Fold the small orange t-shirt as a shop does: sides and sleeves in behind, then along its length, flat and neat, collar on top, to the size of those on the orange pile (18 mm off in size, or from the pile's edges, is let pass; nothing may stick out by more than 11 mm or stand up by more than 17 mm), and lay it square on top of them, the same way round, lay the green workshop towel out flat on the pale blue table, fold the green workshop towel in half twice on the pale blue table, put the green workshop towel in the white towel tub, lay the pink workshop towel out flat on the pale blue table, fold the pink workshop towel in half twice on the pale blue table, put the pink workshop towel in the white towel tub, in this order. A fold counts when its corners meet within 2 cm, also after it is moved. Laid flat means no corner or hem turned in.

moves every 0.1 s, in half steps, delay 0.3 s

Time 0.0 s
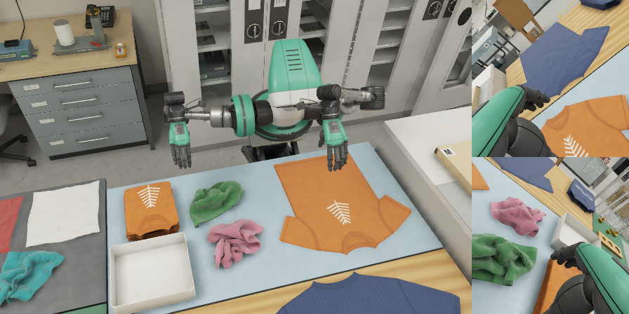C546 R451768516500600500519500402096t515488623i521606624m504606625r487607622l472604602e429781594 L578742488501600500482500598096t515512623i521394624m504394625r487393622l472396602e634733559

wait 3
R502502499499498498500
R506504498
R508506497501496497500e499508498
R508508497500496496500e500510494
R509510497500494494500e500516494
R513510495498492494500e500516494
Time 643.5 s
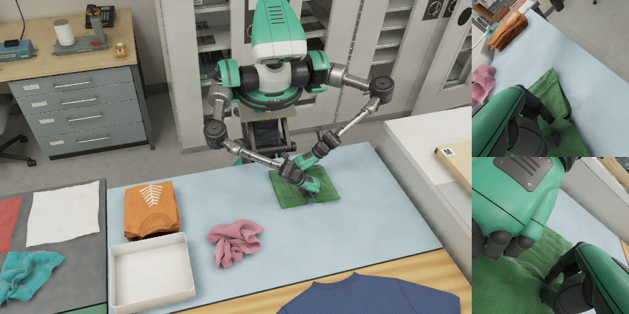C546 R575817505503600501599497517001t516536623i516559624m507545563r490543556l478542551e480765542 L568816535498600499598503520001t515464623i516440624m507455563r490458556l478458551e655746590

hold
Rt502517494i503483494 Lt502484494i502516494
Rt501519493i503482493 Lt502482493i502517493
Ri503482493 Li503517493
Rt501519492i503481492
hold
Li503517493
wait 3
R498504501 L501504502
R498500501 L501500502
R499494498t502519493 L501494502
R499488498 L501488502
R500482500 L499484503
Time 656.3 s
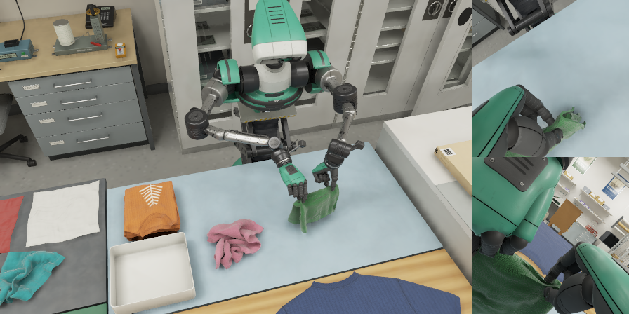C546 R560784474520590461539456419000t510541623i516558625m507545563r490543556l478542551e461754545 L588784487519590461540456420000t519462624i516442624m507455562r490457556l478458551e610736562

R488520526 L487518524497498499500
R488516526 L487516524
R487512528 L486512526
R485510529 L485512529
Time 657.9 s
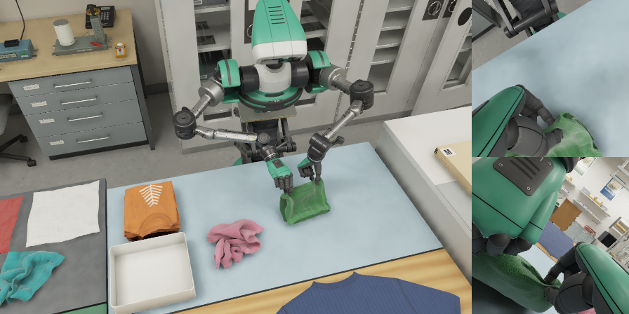C546 R550797494520589459539454420000t510541623i516558625m507545563r490543556l478542551e447761553 L578797507522589459540454421000t519462624i516442624m507455562r490457556l478458551e627736568

R496506506
R499502503
hold
hold
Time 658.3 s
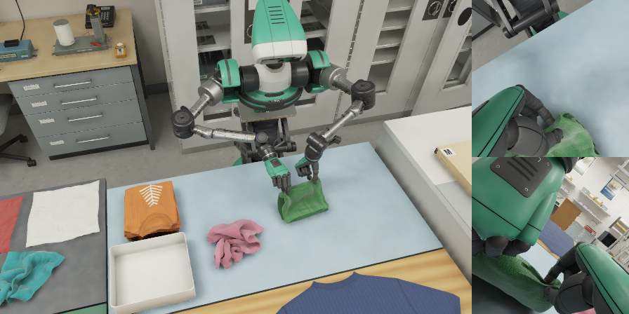C546 R549799497520589459539454420000t510541623i516558625m507545563r490543556l478542551e446761554 L576799509521588458541453422000t519462624i516442624m507455562r490457556l478458551e628736569

hold
R500496500497500499500 L499498503497500499500
R499494503492500496500 L498494505495500498500
R498494505490502495500 L498492505492500495500
R498492505487502494500 L496490508489500493500
R498490505485500493500 L497490510486500492500
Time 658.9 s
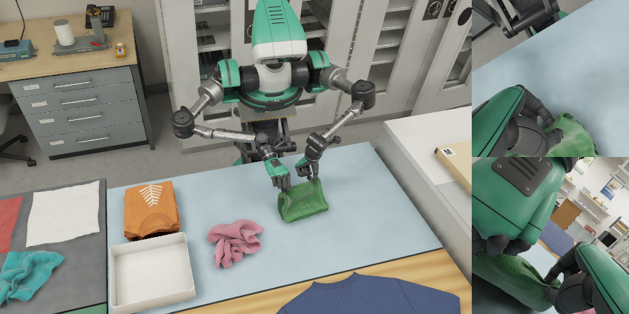C546 R549798496520589458539453420000t510541623i516558625m507545563r490543556l478542551e445761554 L576799509522588457541452422000t519462624i516442624m507455562r490457556l478458551e629736569

R496490508482500492500 L495488510485502493500
R497492510482500492500 L493490511484502491500
R496494512482500492500 L494492513484500491500e503478508
R496496512482500492500 L494494513484500491500
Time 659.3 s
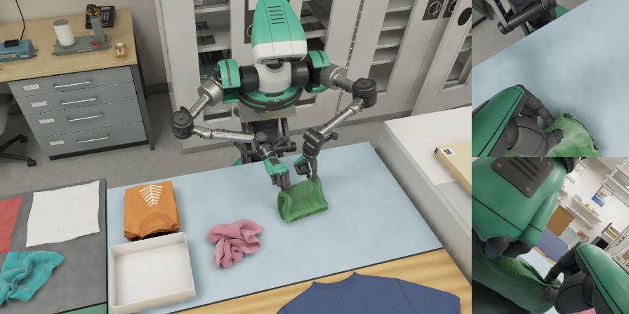C546 R549797497524583450536445425000t510541623i516558625m507545563r490543556l478542551e444764556 L576797510525583451538444426000t519462624i516442624m507455562r490457556l478458551e630733570

R496498512482500492500 L494496513484500491500
R494498513484500491500 L493496515484500491500
R494498517484500491500e490510512 L494498517484500491500
R492500518484500491500 L491498516484500491500
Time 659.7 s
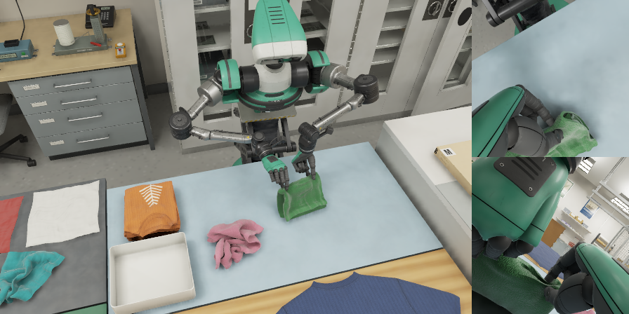C546 R548795499528575440532434432000t510541622i516558625m507545563r490543556l478542551e442768558 L575795512530575441534434433000t520463624i516443624m507455562r490457556l478458551e631730572

R491500516485500493500 L491500516485500493500
R492502514488500496500 L492500514489500493500
R495500510490500497500 L495500510492500496500
R498500505495500498500
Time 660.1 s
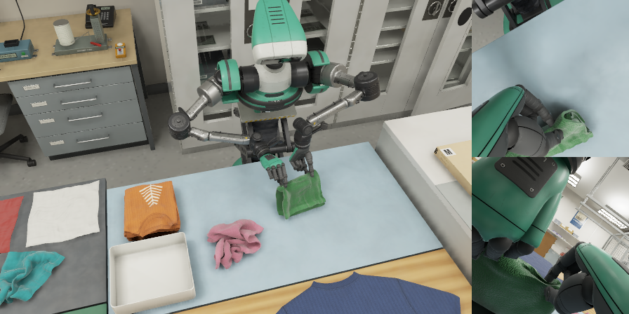C546 R547795502532566432528425440000t510542622i516559626m507545563r490543556l478542551e439770561 L573795515534566433530425441000t519463624i516443624m507455562r490457556l478458551e631727573

hold
L500498500499500498500
hold
hold
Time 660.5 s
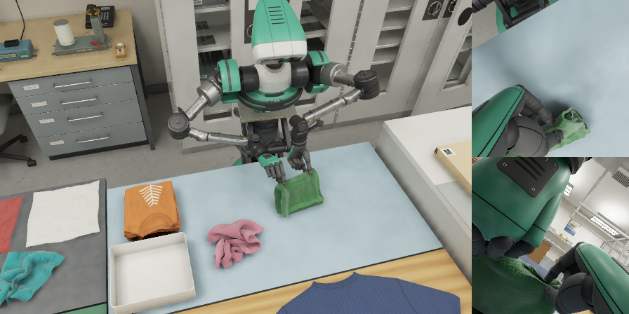C546 R546795503534562429527421444000t510542622i516559626m507545563r490543556l478542551e439771562 L573795517535563430528422444000t519463624i516443624m507455562r490457556l478458551e631726573

hold
hold
R500502504 L500502504
R496504508 L496506508
R494510513502500499500 L494510513501500502500
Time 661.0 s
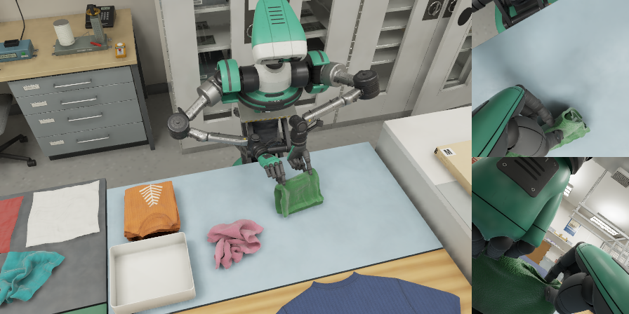C546 R546795503534562429527421444000t510542622i516559626m507545563r490543556l478542551e439771562 L573795517536562430528422444000t519463624i516443624m507455562r490457556l478458551e630726573

R493512515503500501500 L493512515
R490516519 L492516518503500501500
R491516521503500501500 L491518521
R491518521 L491518521503500501500e495500498
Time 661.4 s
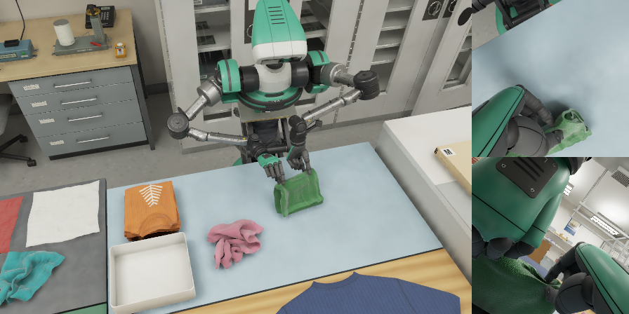C546 R545797505534563430527422443000t510542622i516559626m507545563r490543556l478542551e438772563 L572797519535563431528422444000t519463624i516443624m507455562r490457556l478458551e630727572

R491520521503500501500 L491518521
R491520521 L491518521503500501500
R490522519503500501500 L491522521
R490520519503500503500 L492522518503502501500
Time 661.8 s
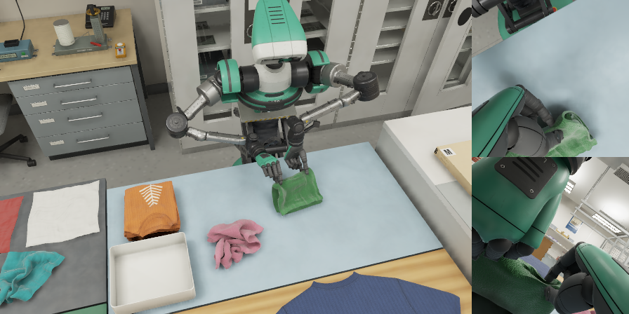C546 R543800509533564431527423442000t510542622i516559626m507545563r490543556l478542551e436772565 L570800523535564432529423443000t519463624i516443624m507455562r490457556l478458551e630727572

R492520518505500502500 L492522518503502503500
R492520518505500502500 L492520518505500502500
R492522518505500502500 L492520518505500502500
R491522516505500502500 L491522516505500502500
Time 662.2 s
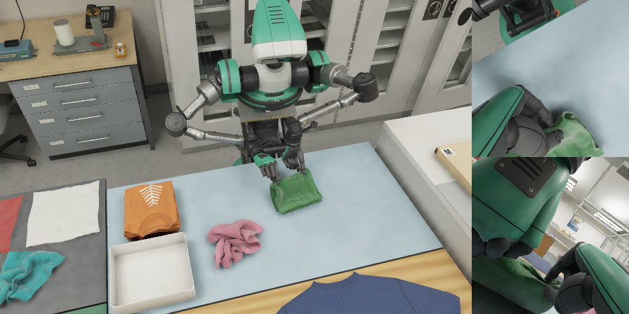C546 R541805513532566432528425440000t510542622i516559626m507545563r490543556l478542551e435773567 L568805526534566433529425441000t519463624i516443624m507455562r490457556l478458551e630729571

R491522516505500502500e495498504 L491524516505500502500
R493520515505500502500 L493522515505500502500
R494518513 L494518513505500502500
R495516510503500501500 L495514510
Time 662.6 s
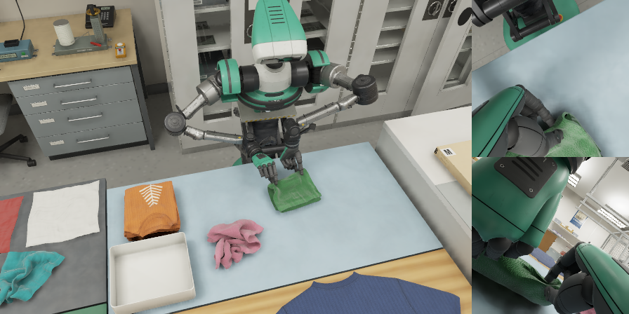C546 R539809517531569435530428438000t510542622i516559626m507545563r490543556l478542551e434774569 L566809530533569435531427439000t519463624i516443624m507455562r490457556l478458551e629732570

R496512508503500501500 L496510508503500501500
L500506504
hold
R500500500
